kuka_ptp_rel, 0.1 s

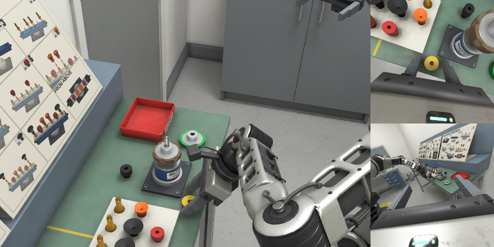R joints 10 36 14 117 -62 79 -45, 378 -181 261, 18 98 -7, 98 -18 -6, 110. L joints 57 73 -86 126 30 -74 -86, 410 338 19, 49 26 -83, 47 -88 0, 54. Torso joints 431. Base. Camera 34 909 807, 43 -63 -65, -82 -57 1

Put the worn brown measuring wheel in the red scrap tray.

L: PTP_REL {A1 0.77, A2 0.52, A3 0.67, A4 0.82, A5 1.24, A6 -0.77, A7 -0.68}
